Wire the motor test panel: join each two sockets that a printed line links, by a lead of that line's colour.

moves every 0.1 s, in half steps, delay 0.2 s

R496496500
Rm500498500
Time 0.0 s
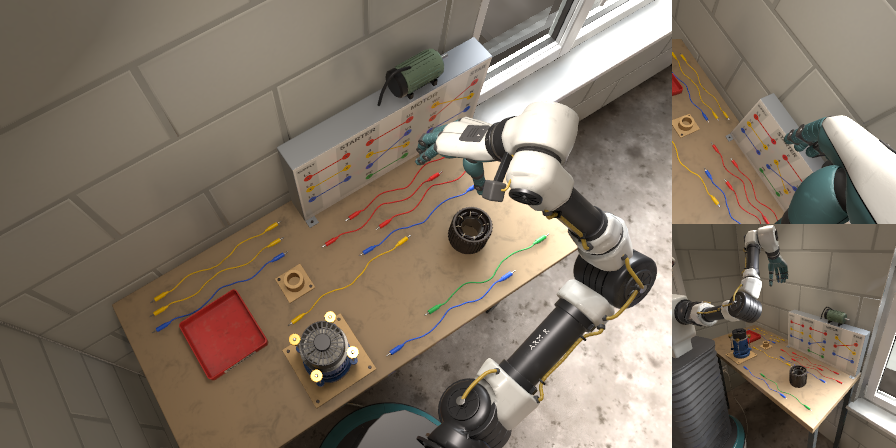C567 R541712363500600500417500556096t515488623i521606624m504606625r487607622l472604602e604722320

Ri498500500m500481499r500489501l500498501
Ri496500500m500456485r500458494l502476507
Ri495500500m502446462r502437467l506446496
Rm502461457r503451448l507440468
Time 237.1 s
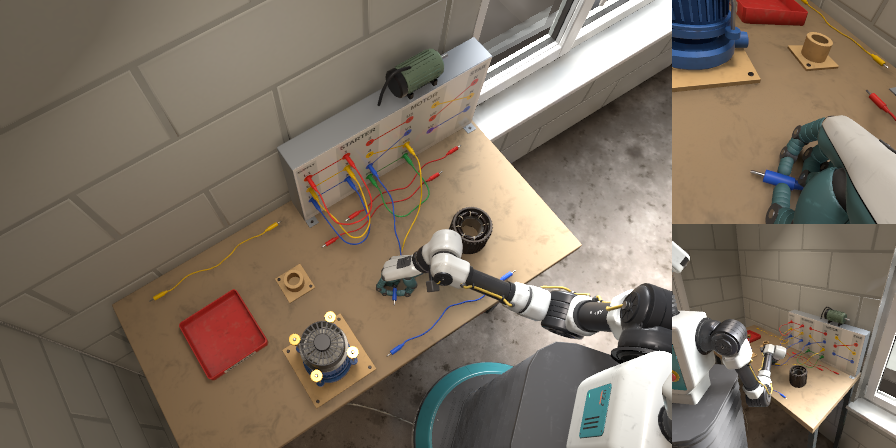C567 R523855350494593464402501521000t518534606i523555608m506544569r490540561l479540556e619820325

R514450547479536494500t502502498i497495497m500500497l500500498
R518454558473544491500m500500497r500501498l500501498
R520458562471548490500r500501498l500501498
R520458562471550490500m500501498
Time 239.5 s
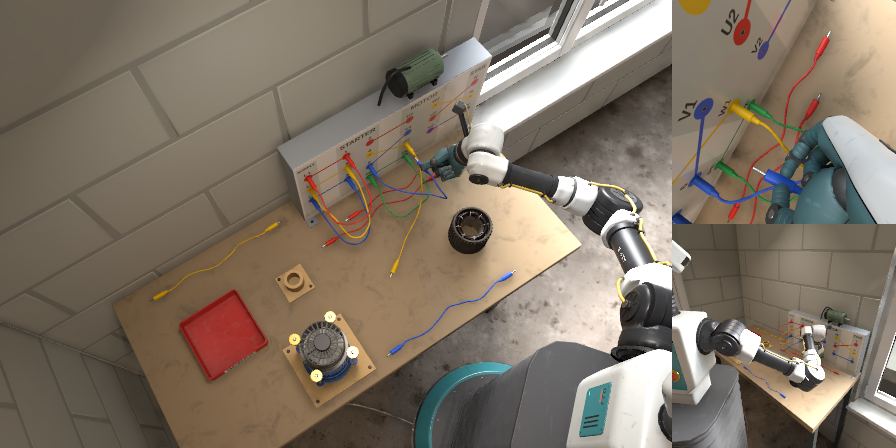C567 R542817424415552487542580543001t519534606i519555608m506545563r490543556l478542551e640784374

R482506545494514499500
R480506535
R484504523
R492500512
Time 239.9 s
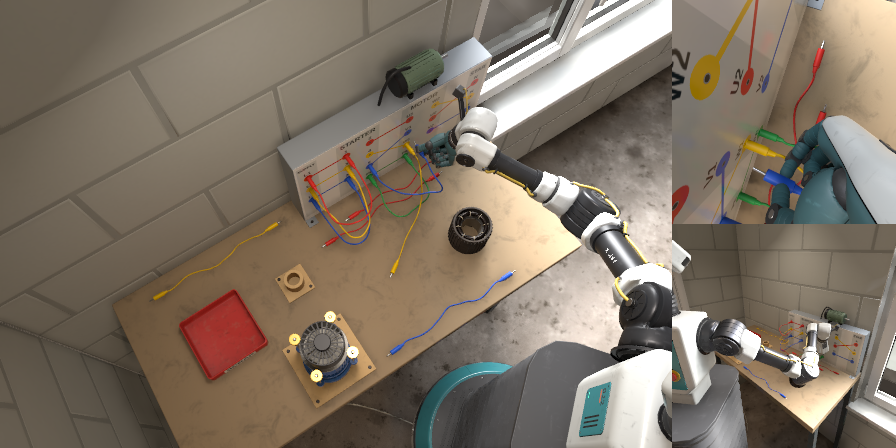C567 R540818435414551497548582531001t519534606i519555608m506545563r490543556l478542551e629787373

hold
hold
hold
hold
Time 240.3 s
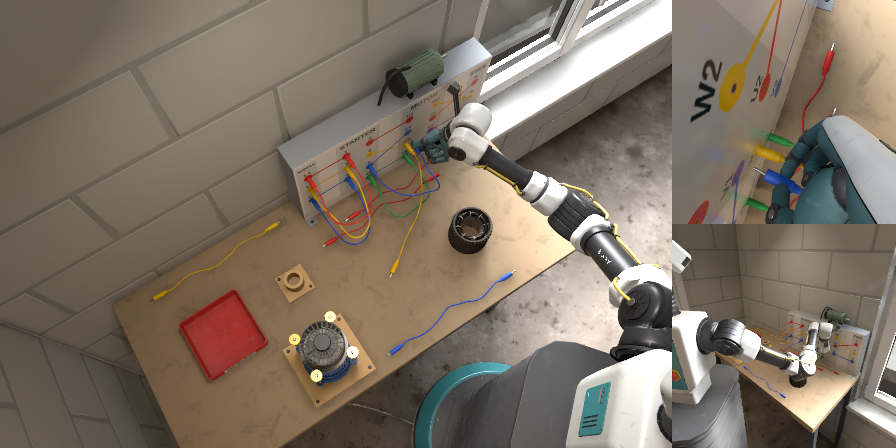C567 R538819438414551497548582531001t519534606i519555608m506545563r490543556l478542551e622788372

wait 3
R502488496502500501500
R500480496505500503500
R498478499504498504500
R497482501503498504500t499503497
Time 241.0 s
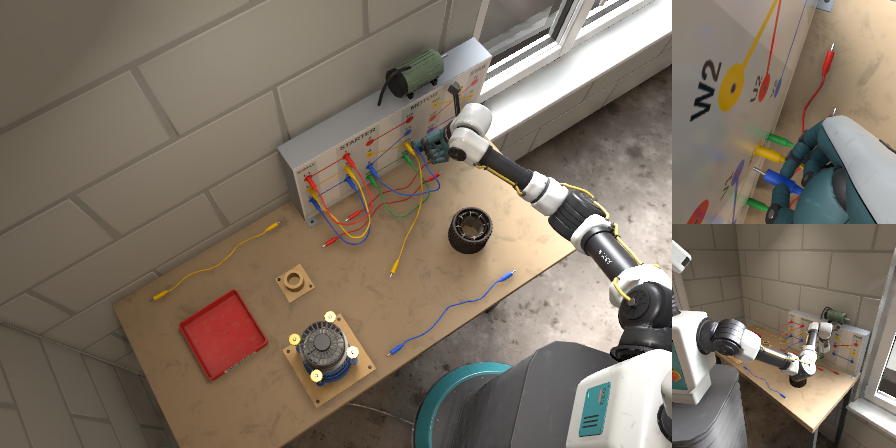C567 R538818438414551497548582531001t519534606i519555608m506545563r490543556l478542551e623788372

R498488504
R496494504502500501500
R495496506
R495496506
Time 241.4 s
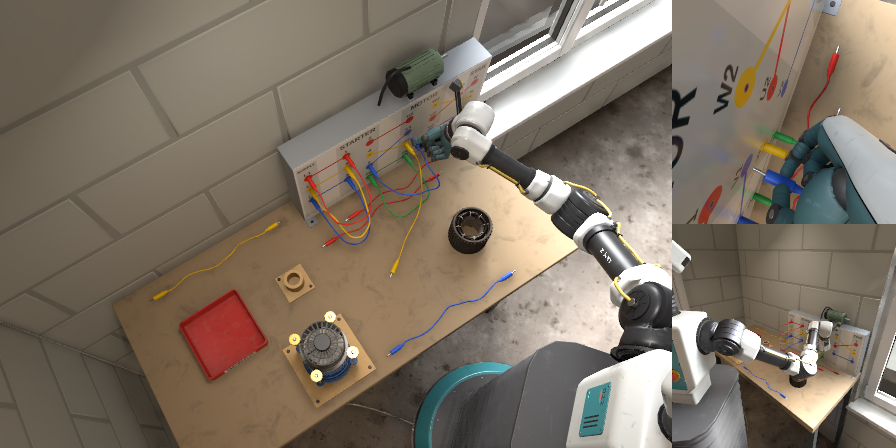C567 R537815438413549498546582534001t518534606i519555608m506545563r490543556l478542551e624787373

R499494506
R502494505
R503492504
hold
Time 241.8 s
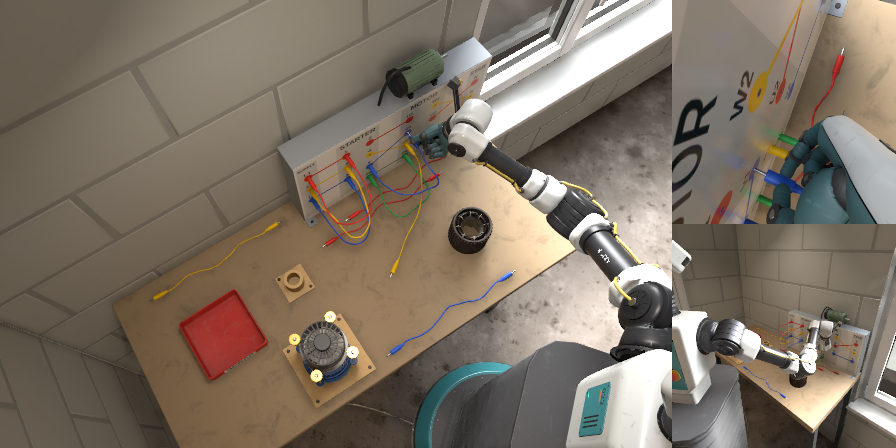C567 R536815440413549498546582534001t518534606i519555608m506545563r490543556l478542551e621787373

R501494498t500504497i501492496
Rt501505497i502491495
Rt500506496i502490494
Rt501508495i503489493
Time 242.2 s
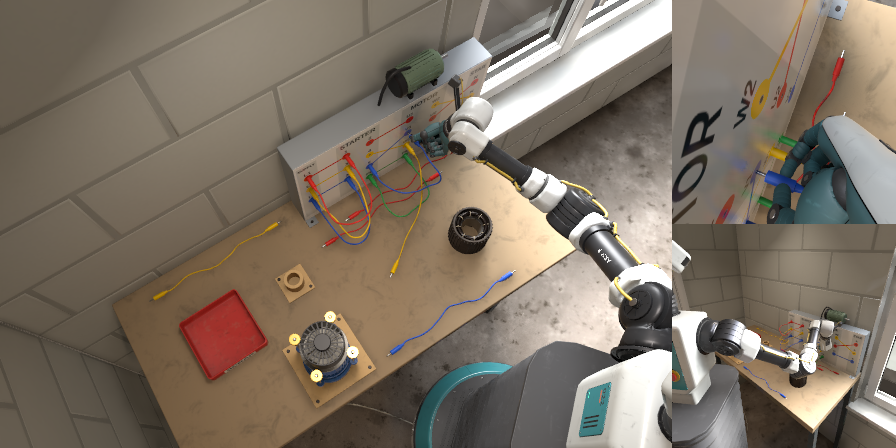C567 R537814441413549498546582534001t518534606i519555608m506545563r490543556l478542551e621786373

R498494499500502500500t502515491i504483488m500500501r500500501l501500501
R497494501498506499500t503523484i506476480
R493494505498506499500t504525482i507475478
R490494511498504499500t504526481i507473477r500500499
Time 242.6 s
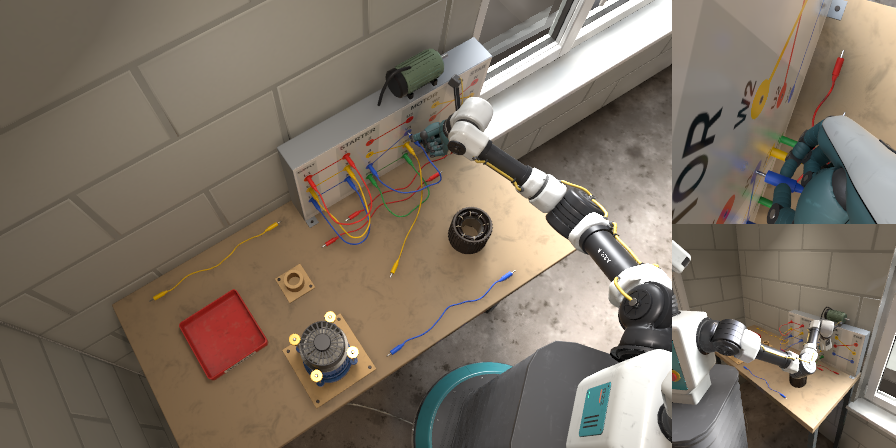C567 R537814441413549499546582533000t518535606i519555608m506545563r490543556l478542551e621786373

R490492515m500500499l500500499
R488492514r500501499
R490492515t505525482
R489492517
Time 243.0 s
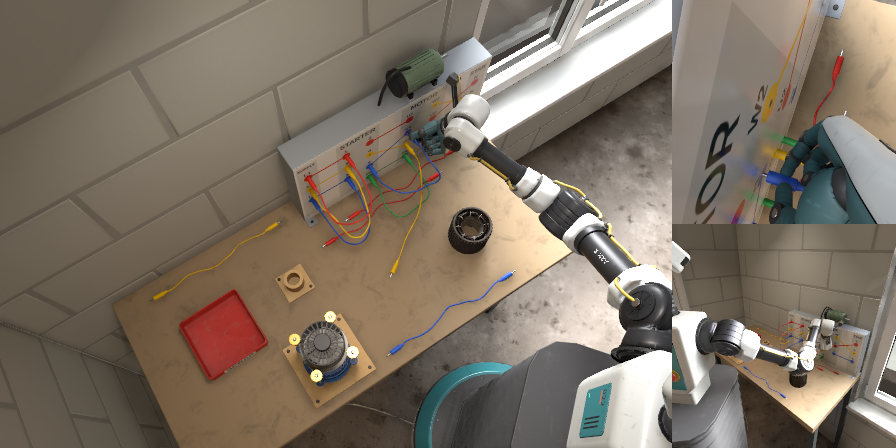C567 R536814442414550500548582531000t516536605i518556608m507545563r490543556l478542551e616786373

R489492517
hold
R495494506
R497496501
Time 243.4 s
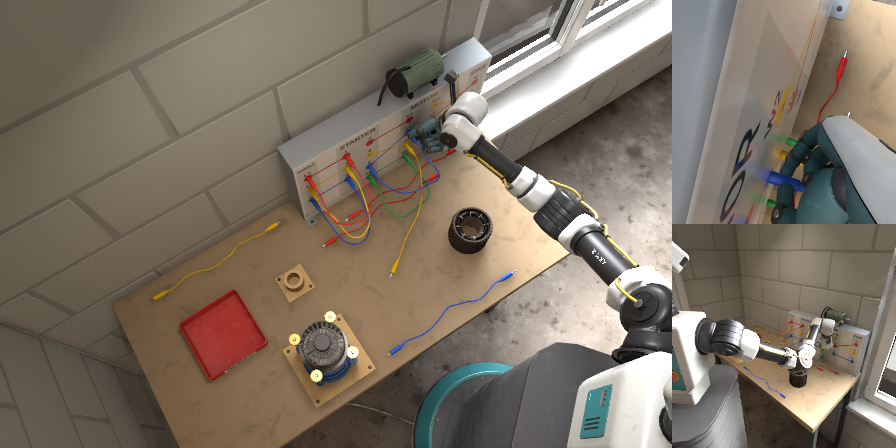C567 R535814444414550500548582530000t515536605i518556609m507545563r490543556l478542551e613785372

R499496497
hold
hold
R501496498t504520487i505477483
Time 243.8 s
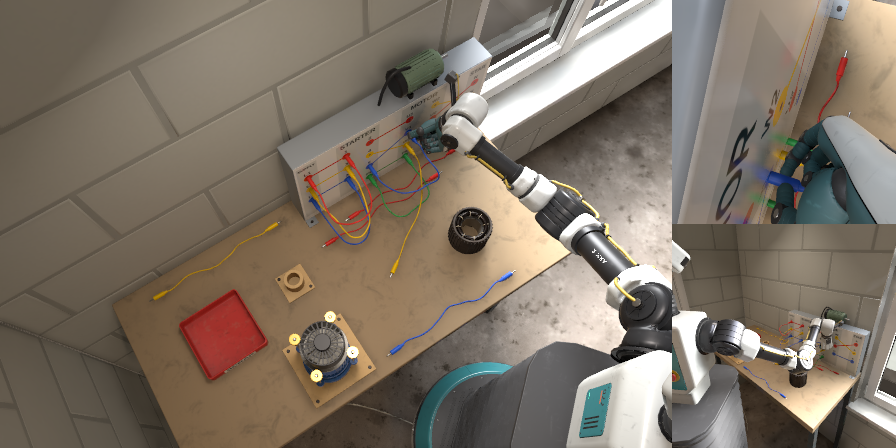C567 R535814444413550500548582531000t515536605i518556609m507545563r490543556l478542551e614786372

Rt502507496i502491495
R502496496t500499500i500501500
Rt500497500i500503500
R500496496t500495500i499505500
Rt500490501i498510498m500499505r500498504l500498504
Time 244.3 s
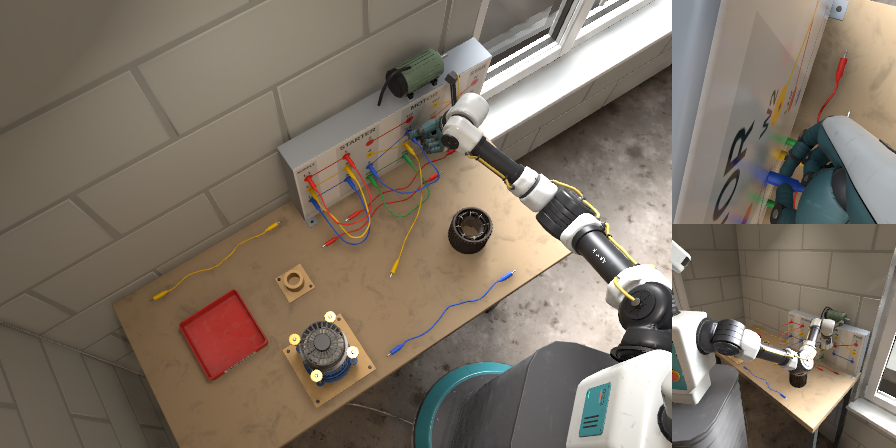C567 R535814444413550500548582531000t516535606i519556609m507545563r490543556l478542551e615786373

Rt501494501i499508499m500499506r500499503l500499503
Rt502498500i500504499m500500506r500498506l501498505
Rt502502500m500500506r500499504l501500503
Ri500499500m500500505r500500504l500500503
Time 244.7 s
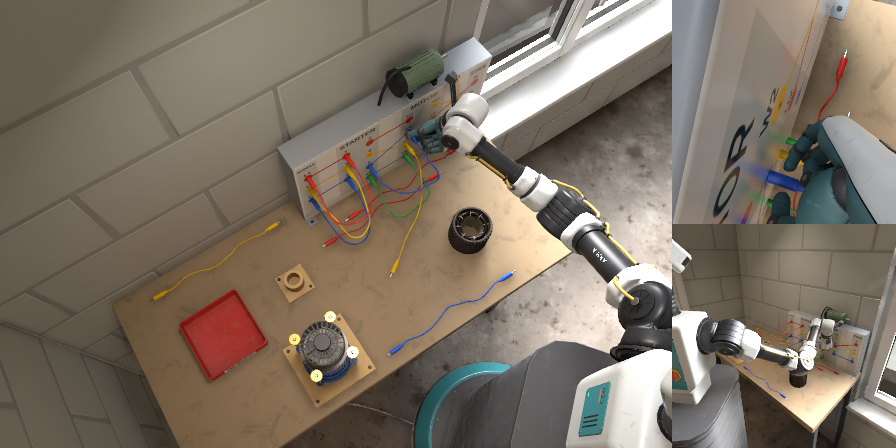C567 R535814443413550500547582531013t516527607i517566608m507544567r490542559l478540554e615786373

Rr500500502l500500502
R507494495m500500502r500500502
R515492492r500500502l501500501
R527486487r500500502l501500501
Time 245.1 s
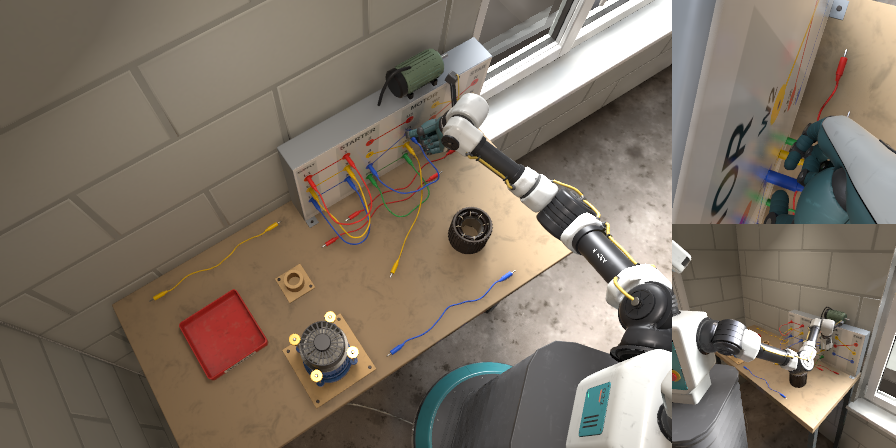C567 R535814443413550500548582531012t517528607i518566608m507544573r490541563l478540557e615786373

R537480480
R546474471501500498500r500499501l500499501
R546470463501498494500
R538466447502492487500
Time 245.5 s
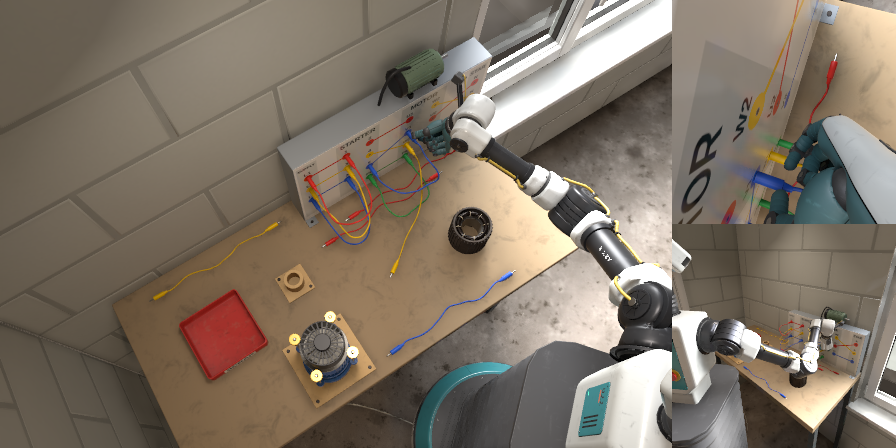C567 R540812441413550500548582531011t518529607i517566608m507544574r490541566l479540559e624785374

R526466435505488482500
R509468424510480480500
R492474422513472482500
R475480425520464488500
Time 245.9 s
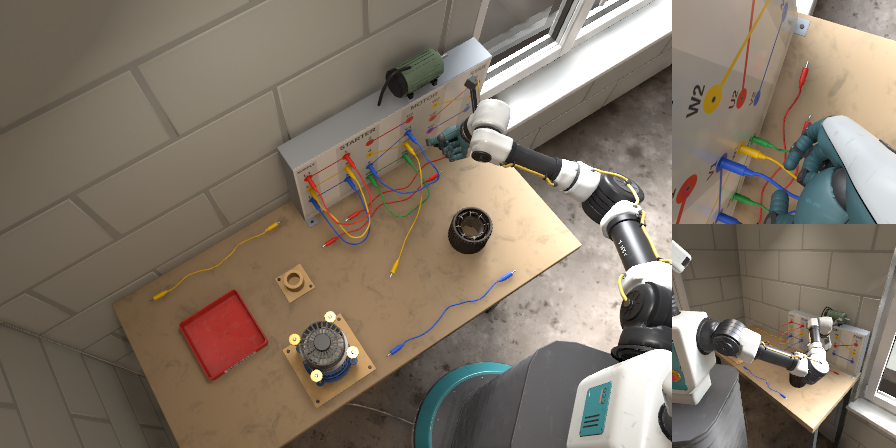C567 R548807432418557498553578535011t518529607i517566608m507544574r490540566l478539559e639777378

R464488428523458494500
R459494430526454497500
R461498431527452500500
R468504430528450503500
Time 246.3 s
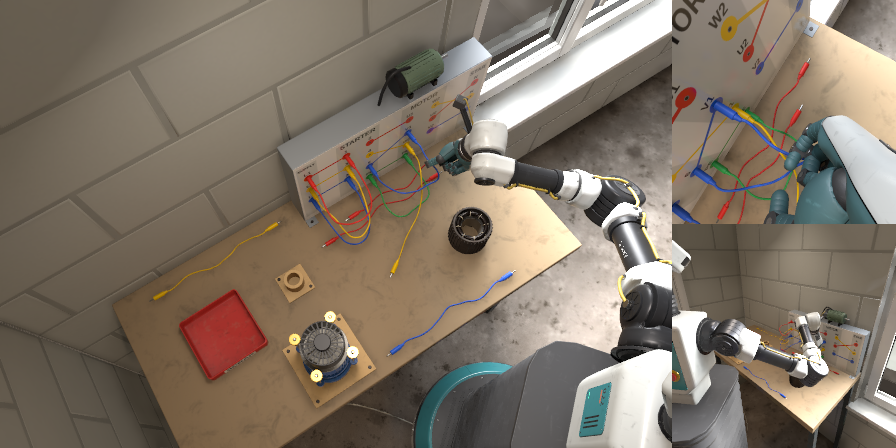C567 R544803416425565488549567556011t518529607i517566608m507544574r490540566l478539559e639781376

R475512429527450505500
R480518428525450508500
R483522427525452508500
R487522428525452508500
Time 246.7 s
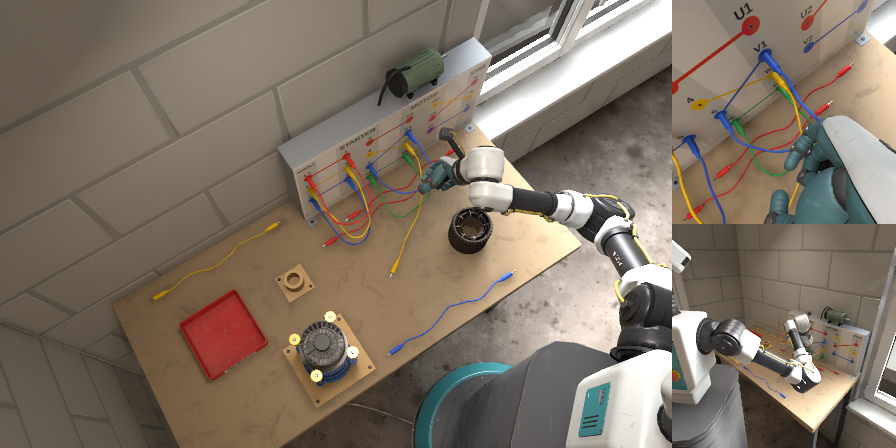C567 R538805402431568476524554581011t518529607i517566608m507544574r490540566l478539559e638790370

R485526428523450507500
R483534436526450506500
R480544443527452505500
R477558457528454503500
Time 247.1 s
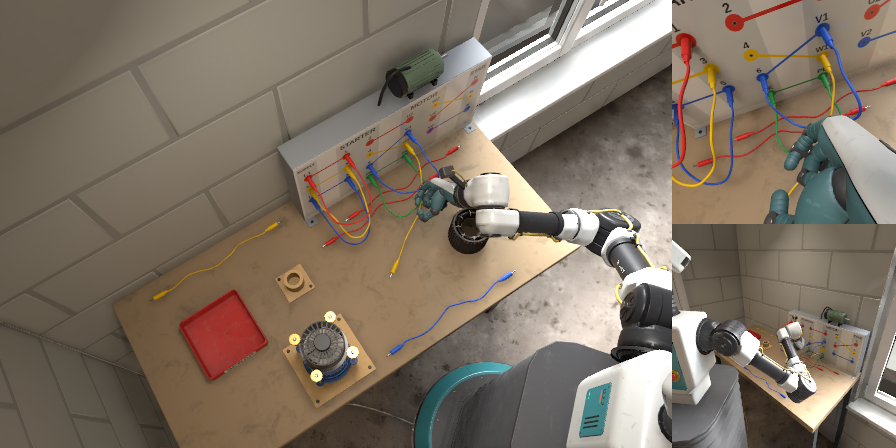C567 R536810387438570464491539592011t518529607i517566608m507544574r490540566l478539559e643796364

R475570470530454502500
R472580479531456500500
R472584484531458500500
R475582483527464500500
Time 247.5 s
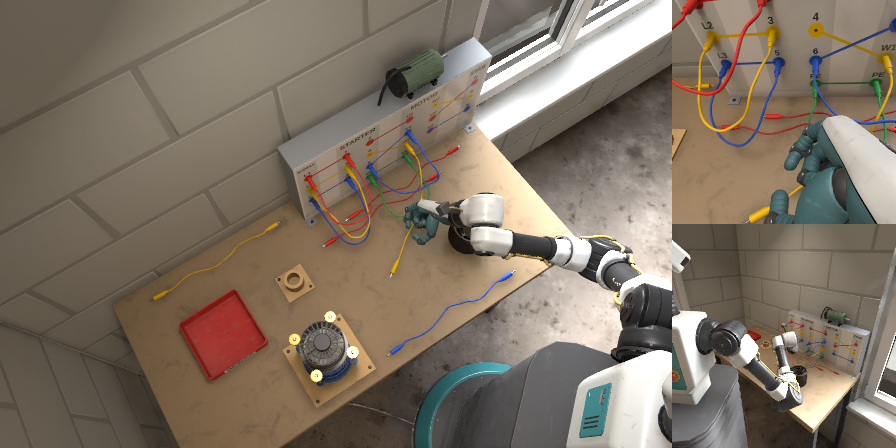C567 R532822378449576459459520589011t518529607i517566608m507544574r490540566l478539559e640808351

R479574483522472500500
R487562482515482501500
R493548483510490503500
R497532487
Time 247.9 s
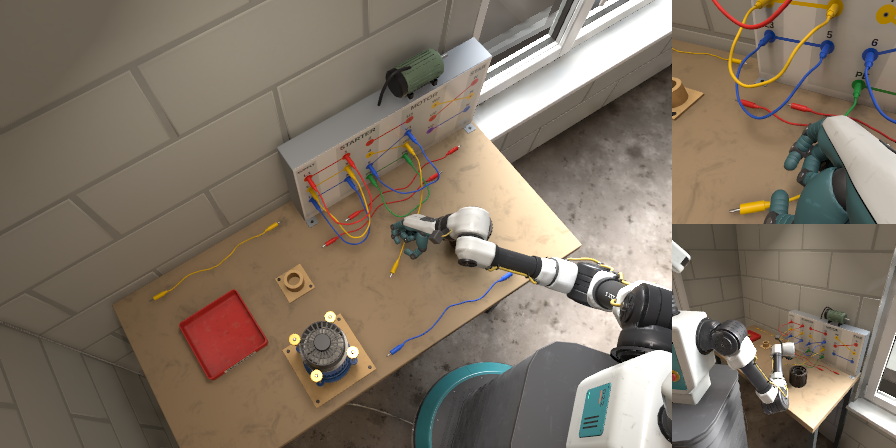C567 R527839375459583462437504578011t518529607i517566608m507544574r490540566l478539559e634815340

R497518492501498503500
R498508495
hold
hold
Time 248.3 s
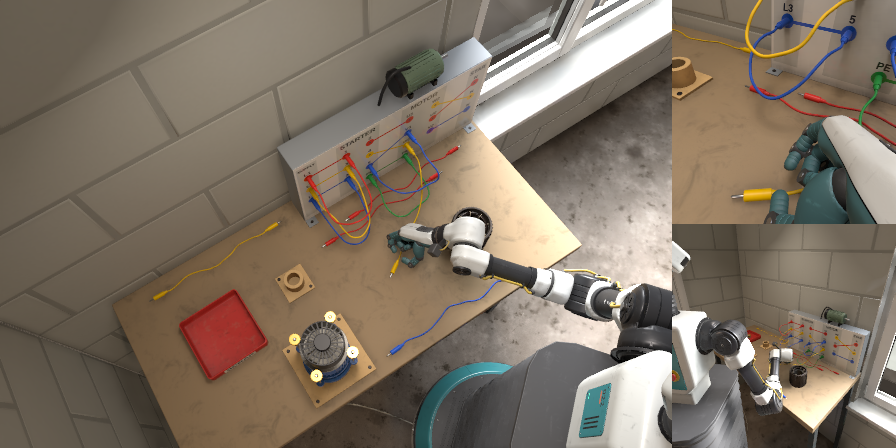C567 R526848373459584464434500575011t518529607i517566608m507544574r490540566l478539559e633817335

hold
hold
hold
R498498499
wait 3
R496500494
R493504487503500499500
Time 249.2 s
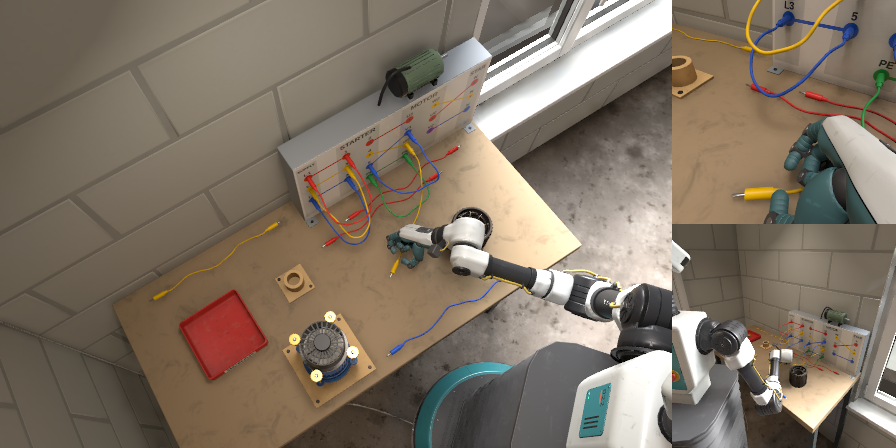C567 R526848372459584464433500575011t518529607i517566608m507544574r490540566l478539559e633818334

R491512482504500497500
R488518479
R490522479501500498500
R491524482501500498500
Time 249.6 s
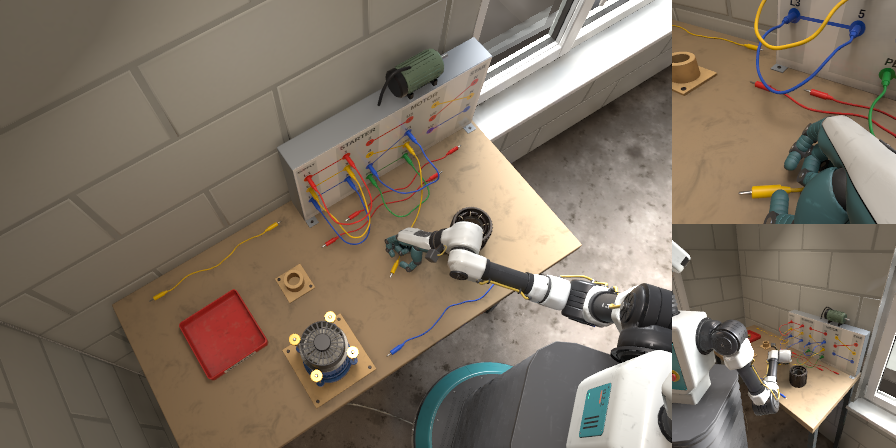C567 R524850370460585465433500575011t518529607i517566608m507544574r490540566l478539559e631819331

R495518488
R498512495
R499504497
hold
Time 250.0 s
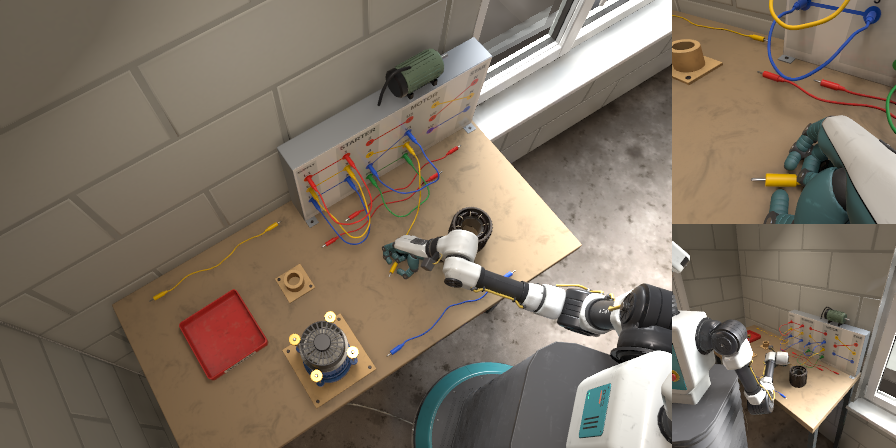C567 R523855367461585465433500575011t518529607i517566608m507544574r490540566l478539559e629820327

hold
Rt500505500i501495500
hold
Ri500495500
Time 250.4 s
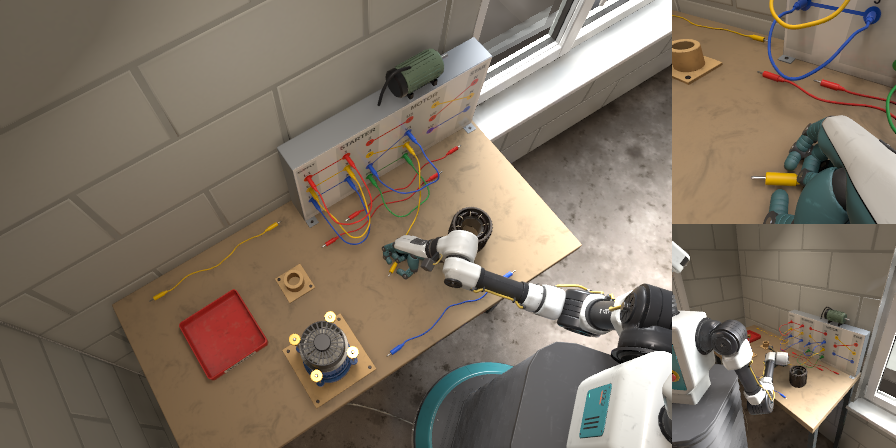C567 R523855368461585465433500575011t518529606i518566608m507544574r490540566l478539559e628820326

Ri500495500
Ri500495500
Rt499502500i500501500
Rt500502498i501495498m500500499r500500499
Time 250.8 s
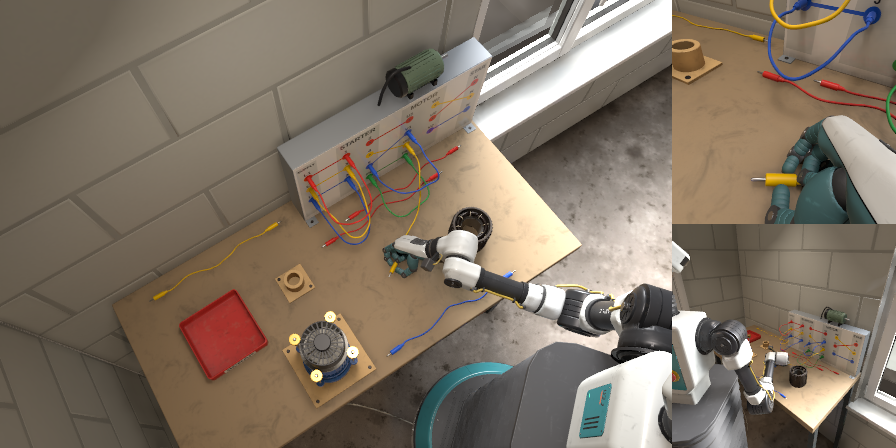C567 R523855368461585466433499575003t518533607i518559608m507544574r490540566l478539559e628820326

Rt501507496i502491496m500500497r500500497l501501498
Rt501511494i502487493
Rm500500497r500500497l501501497
R502496496m500500497r500500497
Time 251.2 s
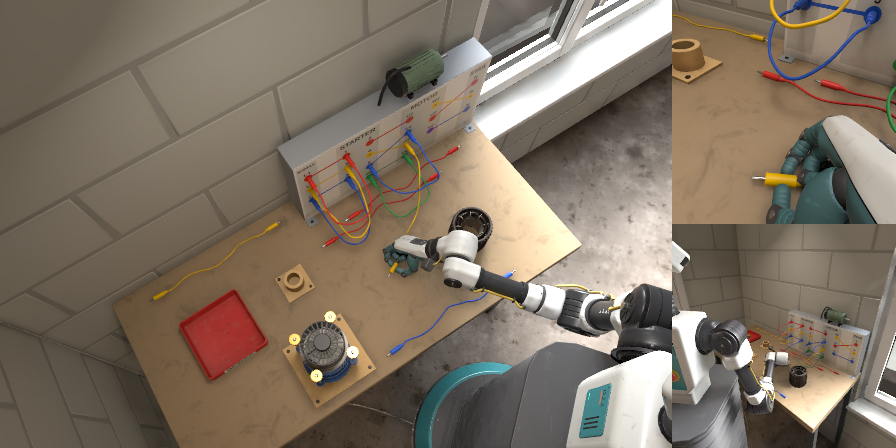C567 R523855368461585465433500575001t518534606i519557607m507544572r490540564l479539558e628820326

R501488498i502490495m500500497r500500497l500500498
R502474501496506500500t501510495i502491496m500500497r500500497l500500498
R502456505491514500500t500506497i501494498m500500497l500500498
R502446510487522500500t500505498i501495499m500500497r500501497l500501498
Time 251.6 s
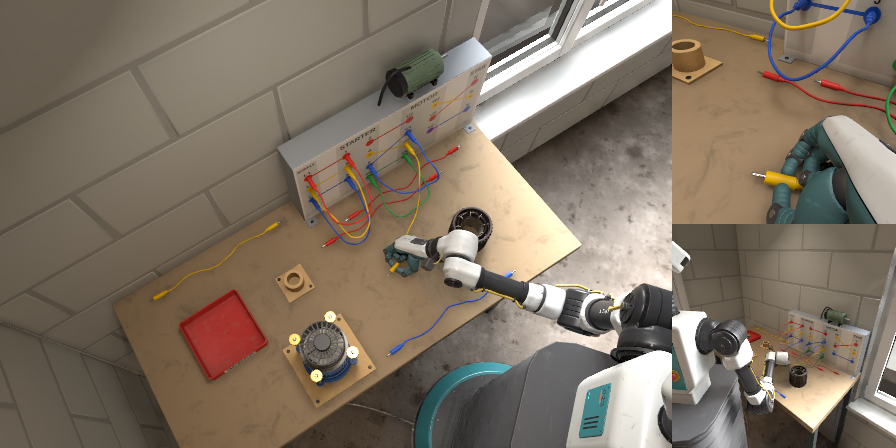C567 R523854367461585465434500575000t518535606i519556607m507544568r490540560l479540555e629820326

R502444514479532501500i500495498m500500497l500501498
R504446518473540500500t500506497l500501498
R504446520469546500500i501494497m500501498r500501499l500501498
R503444521469548500500
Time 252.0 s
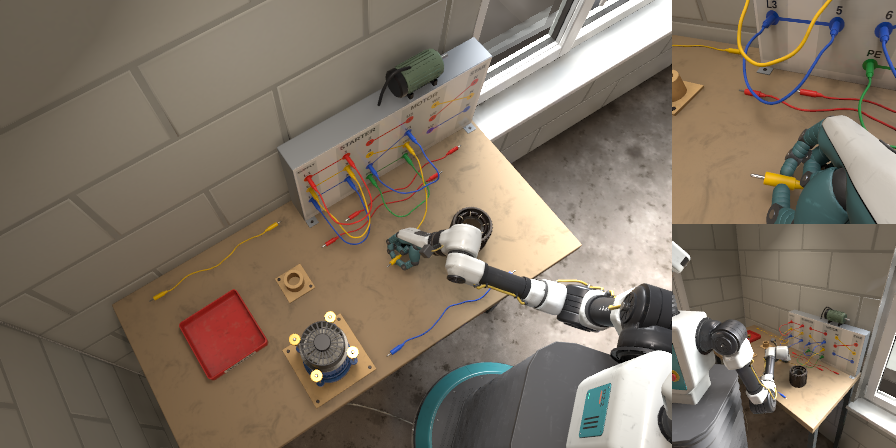C567 R523844370454581463448510585001t518534607i519556608m507544564r490541557l478541552e629820329

R503442521469548500500
R504438524471548499500r499501499
R503432526473550500500t500507497
R504426529473550500500t500506497r500502499
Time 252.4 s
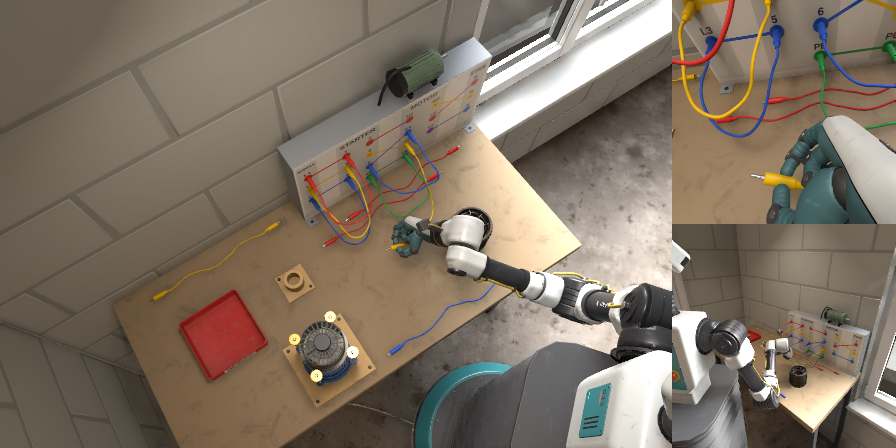C567 R524832375441572464479530593001t518534607i519556608m507545563r490542557l478542551e626818333

R503424530476550499500t500507496i501493496
R501426534476550499500t501509496i502492496
R497434537473552500500t500508496i501493497
R495450545472550502500t500506497i500495498
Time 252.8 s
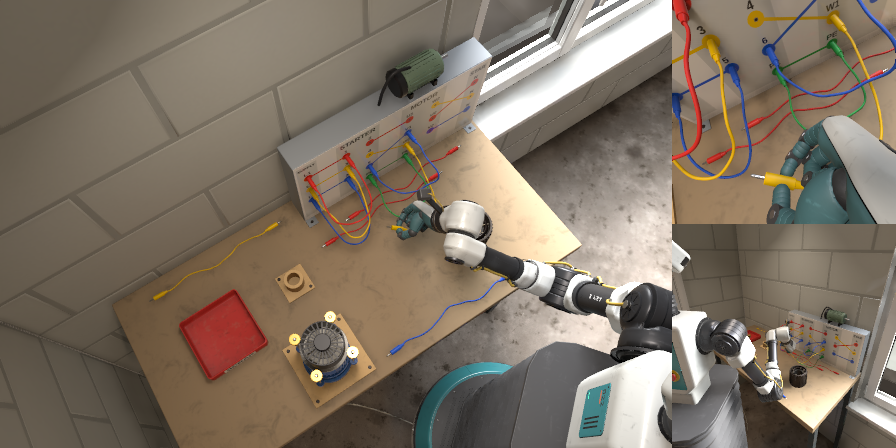C567 R524818382430567474512546588001t518534607i519556608m507545563r490543556l478542551e619815339

R493470555470548503500
R488488563469548504500
R487498570466548505500i501494497
R484504572468546506500t501508496i502493496
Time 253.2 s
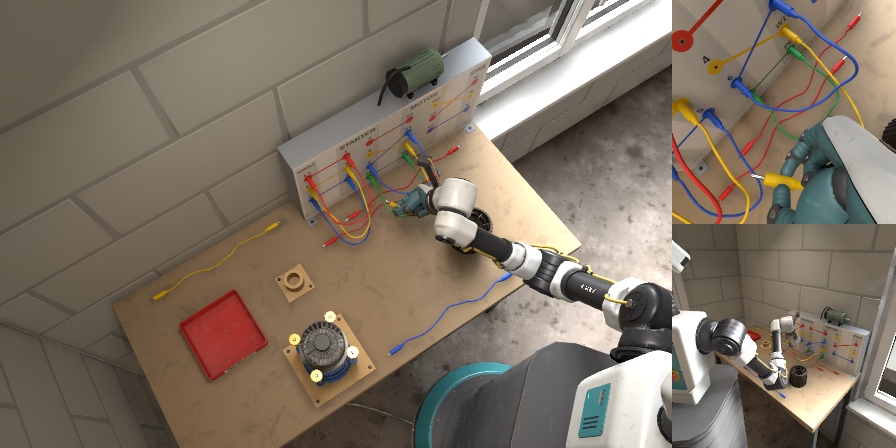C567 R522809392422562487539563567001t518534607i519556608m507545563r490543556l478542551e610809347

R485506571470542507500t501507497i501494497
R483510565474536507500t501508496i501493496
R481510560479528505500t501509495i501492495
R478512552487518503500t501511494i502491495
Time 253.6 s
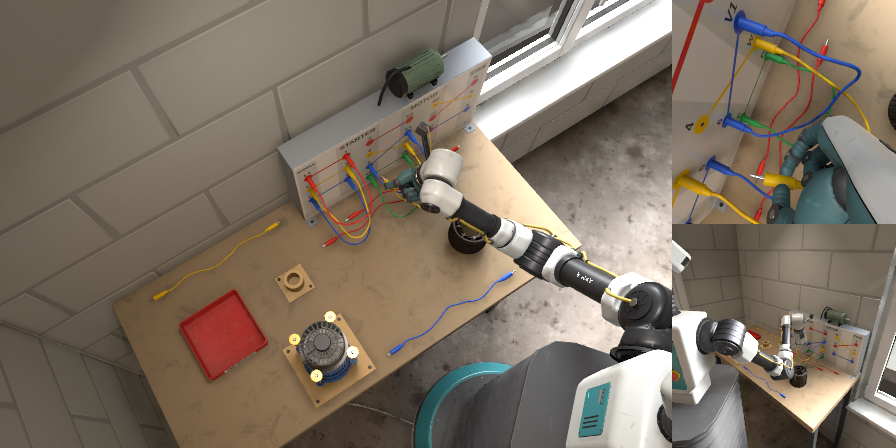C567 R519811408418557499552577536001t518534607i519556608m507545563r490543556l478542551e604801355

R478512545492508503500t501512494i502490495
R482512531t501513493i502489494
R487506521
R494502508t501511494i501491495
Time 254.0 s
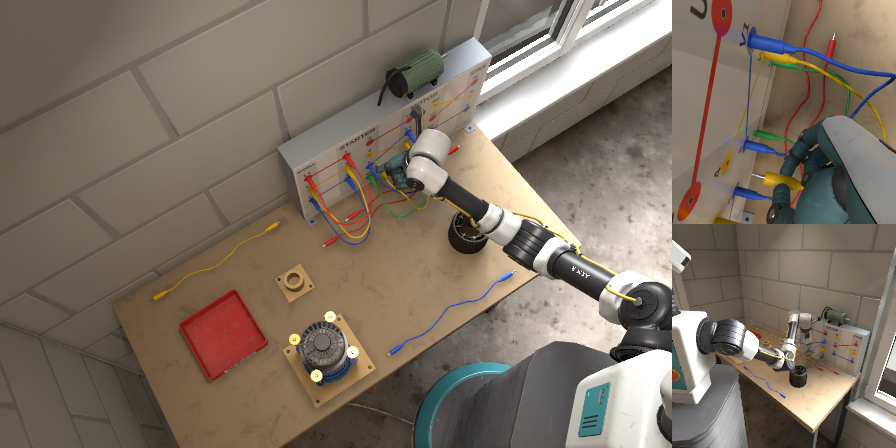C567 R514814419416555502554581523001t518535607i519555608m507545563r490544556l478542551e597795359

R499498502t500507496i499494497
Rt500506497i499495498
hold
hold
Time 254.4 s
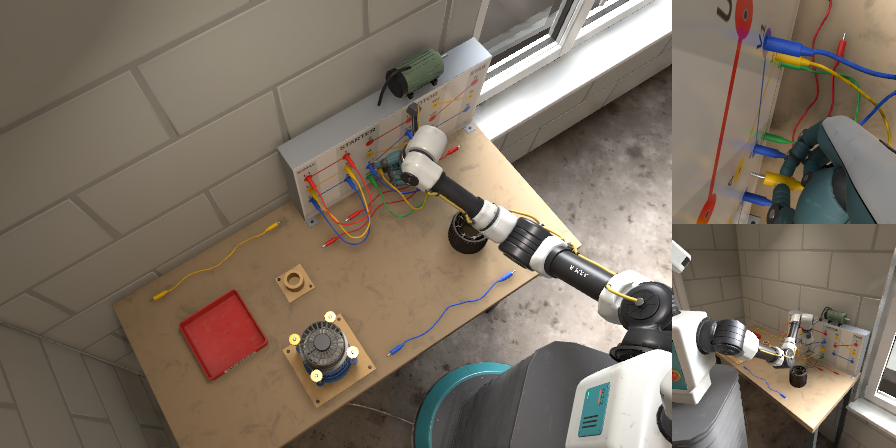C567 R513815421416555502554581523001t518534607i519555608m507545563r490543556l478542551e594793359

hold
hold
R502494496
hold
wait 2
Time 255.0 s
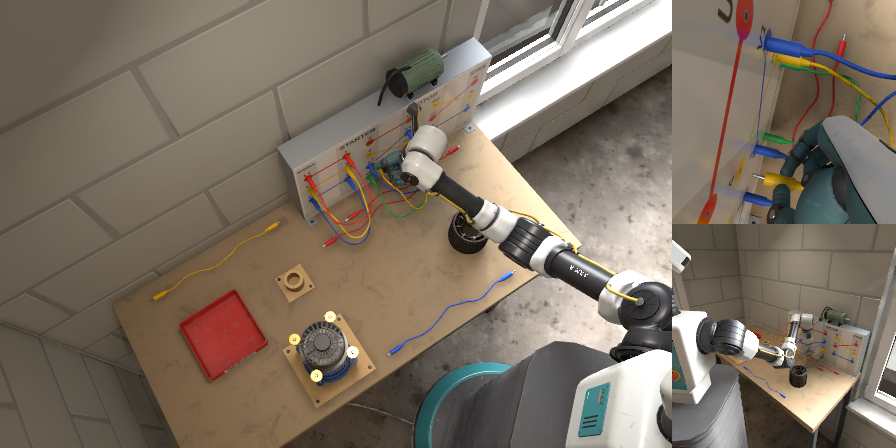C567 R513815422416555502554581524001t518534607i519556608m507545563r490544556l478542551e594793359

R500496500496508498500
R496496503495514497500
R494494504496512498500
R495496506
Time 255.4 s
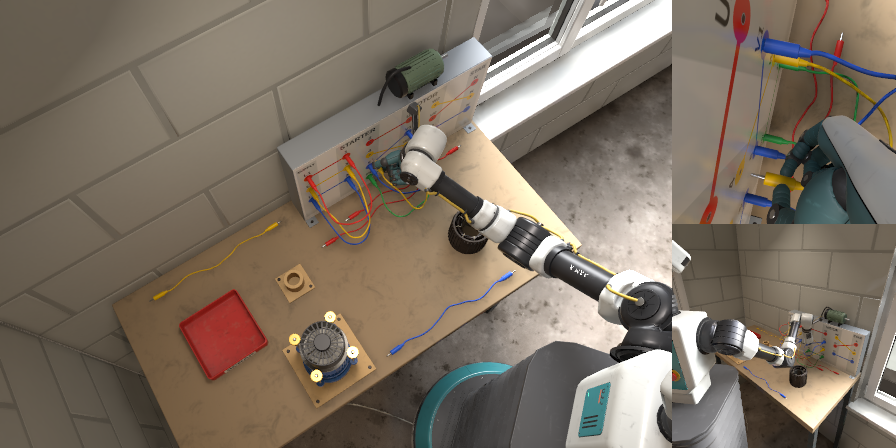C567 R513815422417555504555581520001t518534607i519556608m507545563r490544556l478542551e594792359

R495496506
R496496507
R499494506
R502492505
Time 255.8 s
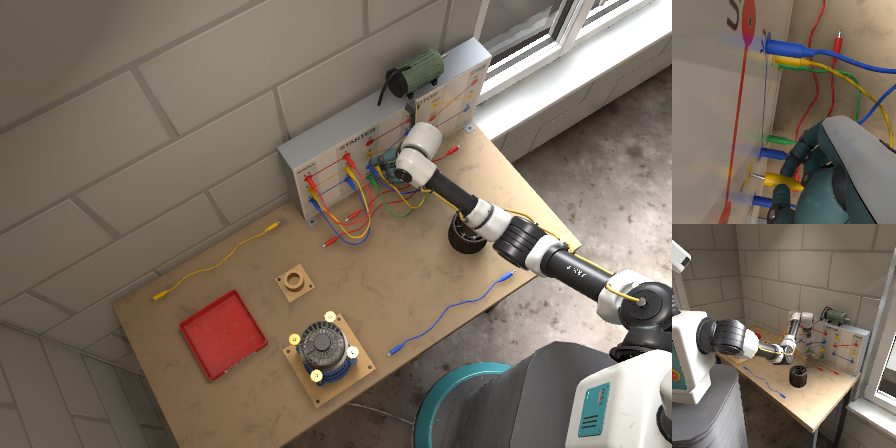C567 R511815424417556507556581517001t518534607i519556608m507545563r490544556l478542551e590790359

hold
hold
R501494498
hold
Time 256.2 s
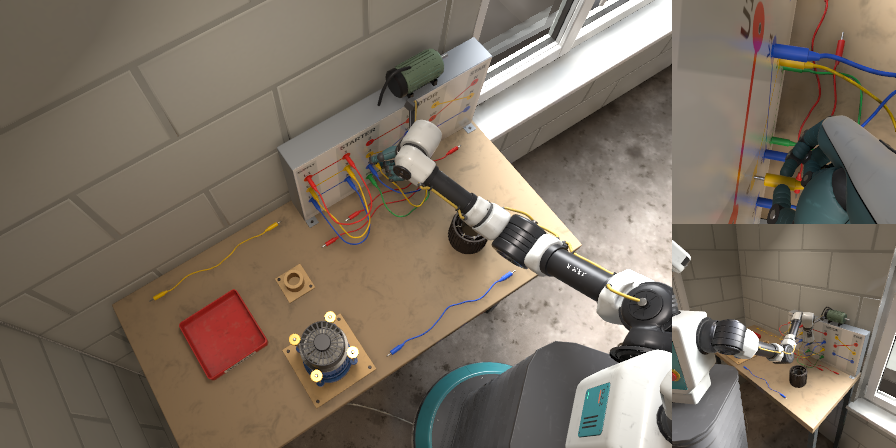C567 R511815425417556507556581518001t517534607i519556608m507545563r490544556l478542551e590789359

hold
R501496498
R500496500t501510495i502491495m500500501r500499501l501500501
R499498502501502503500t502515492i503487492
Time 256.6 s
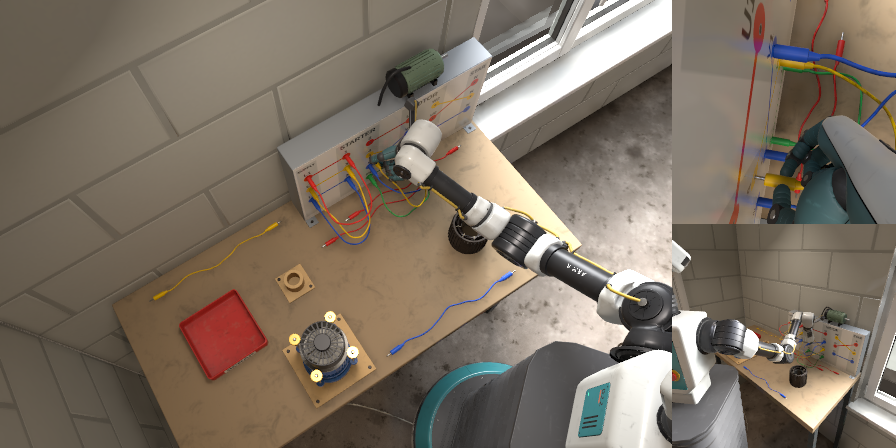C567 R511814425417556507556581518001t517534607i519556608m507545563r490544556l478542551e589789359

R496498504t502517490i503485490
R496496509502502501500t503519488i504483488m500500499
R494494513t504522486i505481486r499501499l500500499
R493494514t504524484i505479484
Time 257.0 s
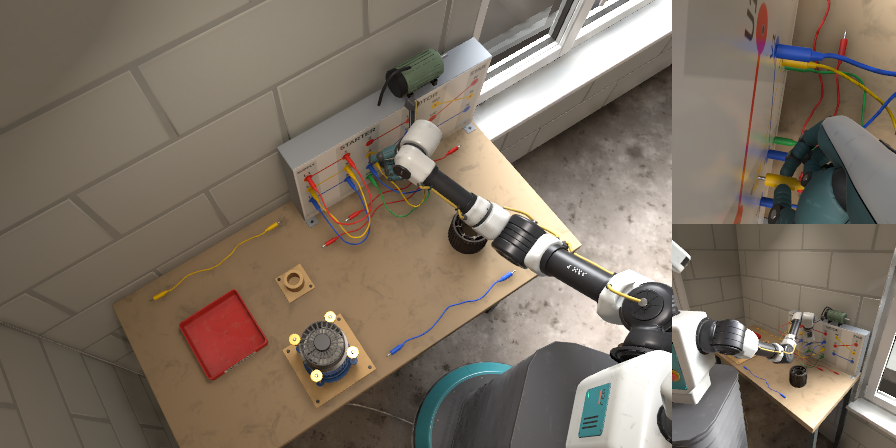C567 R510815426417555508555582517000t517535607i519555608m507545564r490543557l479542552e589789359

R493494514t505526481i506476481
R493494514t506528479i507474479
R494492513
hold
